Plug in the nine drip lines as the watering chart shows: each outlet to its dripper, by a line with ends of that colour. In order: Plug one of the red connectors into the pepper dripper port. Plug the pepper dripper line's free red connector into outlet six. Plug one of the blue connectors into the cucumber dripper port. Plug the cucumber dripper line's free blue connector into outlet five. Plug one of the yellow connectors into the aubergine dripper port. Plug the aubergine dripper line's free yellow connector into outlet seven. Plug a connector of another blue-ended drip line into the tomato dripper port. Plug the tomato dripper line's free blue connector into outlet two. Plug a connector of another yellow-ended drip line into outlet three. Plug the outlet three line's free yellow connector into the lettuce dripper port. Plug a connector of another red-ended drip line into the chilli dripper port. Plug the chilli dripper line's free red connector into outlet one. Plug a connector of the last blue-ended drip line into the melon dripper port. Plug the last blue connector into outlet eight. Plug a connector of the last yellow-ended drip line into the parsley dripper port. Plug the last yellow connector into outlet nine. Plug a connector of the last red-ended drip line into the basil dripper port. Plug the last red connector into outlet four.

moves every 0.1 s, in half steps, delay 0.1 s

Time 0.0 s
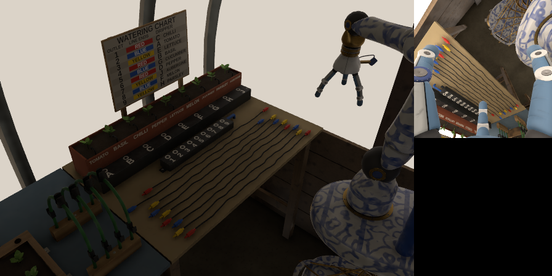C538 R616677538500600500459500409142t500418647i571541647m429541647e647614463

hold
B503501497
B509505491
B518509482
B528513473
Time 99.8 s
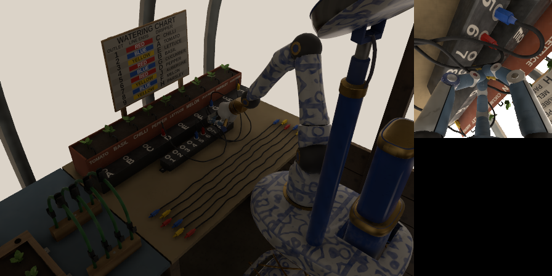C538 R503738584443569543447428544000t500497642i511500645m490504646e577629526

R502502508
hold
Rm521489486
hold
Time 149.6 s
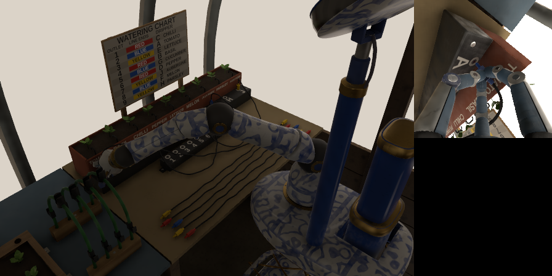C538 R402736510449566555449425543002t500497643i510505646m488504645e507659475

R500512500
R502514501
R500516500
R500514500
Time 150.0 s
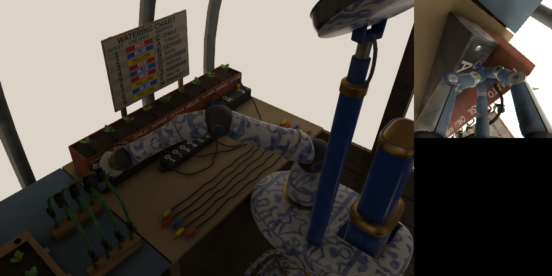C538 R402738510450567555448426543001t500499642i509506646m487504646e506661475

R500512500
hold
hold
hold
R500504500t500505497i483489488m518493489
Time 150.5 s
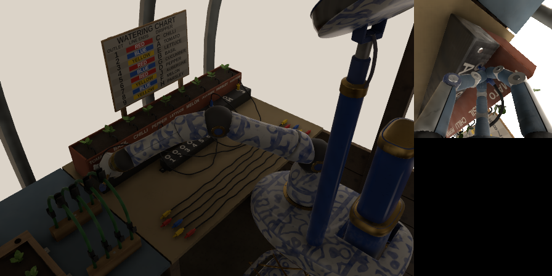C538 R402739510450567556448426542001t500499642i509507646m487504646e506661475

R500500500t500497500i492494494m510497494
R500494500493500496500t500487504i502500500m501503500
R502488501488500493500t500484504i506503501m497505501
R500476504482500487500i507505502m496507502
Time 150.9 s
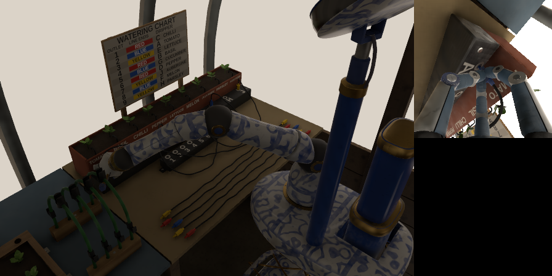C538 R402739510451568554447427544004t500495643i510505645m487503645e506661476

R497468505475500483500i506505501
R497478510472498484500i502502501
R496492511477498487500m499500500
R496498507488500493500i499499500m500499500
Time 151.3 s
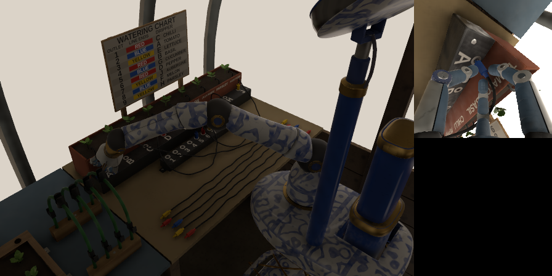C538 R402734510459581541440442555021t500482646i516510647m484510647e506662486

hold
Rm501500500
hold
hold
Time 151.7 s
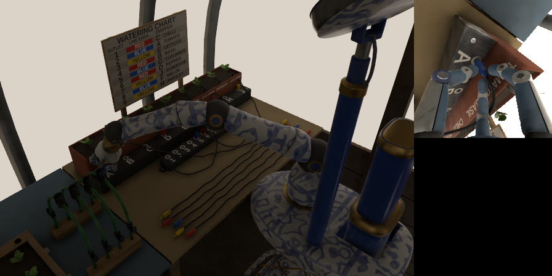C538 R401734511461585537438447558020t500482646i516509647m484509647e505665488

Ri493496499m507496499
Ri490494495m510494495
Ri490494495m510494495
Ri490494494m510494494
